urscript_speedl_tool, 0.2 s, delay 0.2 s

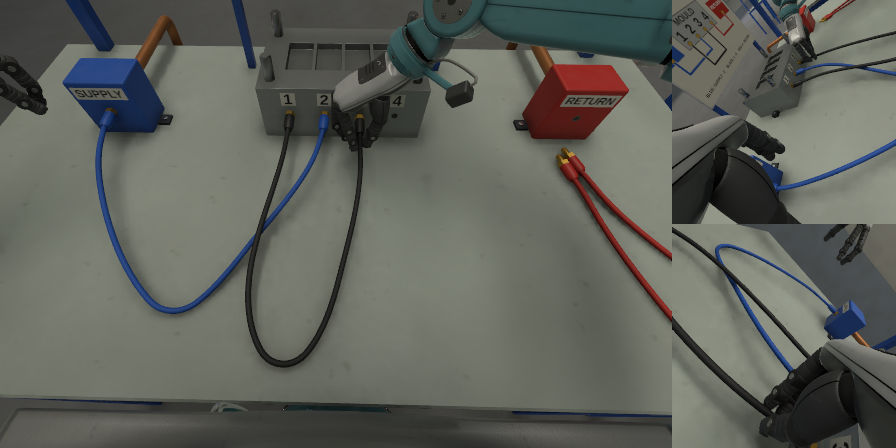R 34 367 380, 0 100 5, -100 0 2, 6, tips 16 31 126, 25 52 126, 7 52 127. L -413 254 291, 0 100 0, -78 0 -63, 96, tips 15 12 123, 21 -104 125, 4 -107 125. Base. Head 1 59. Camera 419, 0 86 52, 100 0 0

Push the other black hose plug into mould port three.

speedl(in_tool([-0.021, 0.002, -0.002, 0.00, 0.00, 0.00]), a=5) # right
rq_move(255) # right
set_thumb([0.020, 0.108, -0.085]) # right
set_index([-0.017, -0.054, -0.032]) # right
set_middle([-0.004, -0.050, -0.036]) # right
speedl(in_tool([0.000, 0.000, 0.000, 0.00, 0.00, 0.00]), a=5) # left
rq_move(0) # left
set_thumb([0.000, 0.000, 0.000]) # left
set_index([0.000, 0.000, 0.000]) # left
set_middle([0.000, 0.000, 0.000]) # left
set_base([0.000, 0.000, 0.00])
set_head([0.00, 0.00])
